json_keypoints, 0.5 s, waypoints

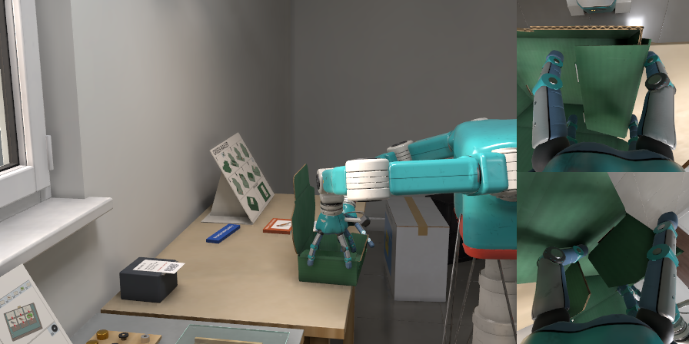R 448 -97 787, 2 67 -74, 2 74 67, 62, tips 0 -36 123, 88 0 116, 0 40 123, -98 0 107. L 457 92 819, -1 -10 -100, -69 73 -6, 126, tips 0 71 123, 73 0 124, 0 -72 123, -72 0 123. Base. Camera 280 1746 1410, 22 -95 -21, -98 -22 -1
{"right": {"points": [446.1, -176.9, 876.6, 447.3, -127.3, 759.9, 448.7, -66.3, 814.7], "thumb": [0.0, -35.9, 122.9], "index": [87.8, 0.0, 115.5], "middle": [0.0, 39.5, 123.2], "ring": [-97.7, 0.0, 106.6]}, "left": {"points": [458.5, 103.9, 938.7, 407.0, 145.0, 814.7, 507.2, 39.1, 824.0], "thumb": [0.0, 71.3, 123.3], "index": [72.6, 0.0, 123.6], "middle": [0.0, -72.4, 123.0], "ring": [-71.6, 0.0, 123.3]}, "base": [0.0, 0.0, 0.000]}

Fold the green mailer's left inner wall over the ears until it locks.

{"right": {"points": [446.0, -176.6, 874.0, 446.5, -128.8, 755.7, 448.3, -64.2, 813.6], "thumb": [0.0, -40.5, 123.7], "index": [84.3, 0.0, 117.5], "middle": [0.0, 40.0, 123.2], "ring": [-90.2, 0.0, 113.2]}, "left": {"points": [459.2, 103.7, 939.2, 407.7, 143.5, 814.7, 507.9, 37.7, 825.1], "thumb": [0.0, 71.3, 124.3], "index": [72.5, 0.0, 123.7], "middle": [0.0, -72.5, 122.9], "ring": [-71.4, 0.0, 123.5]}}
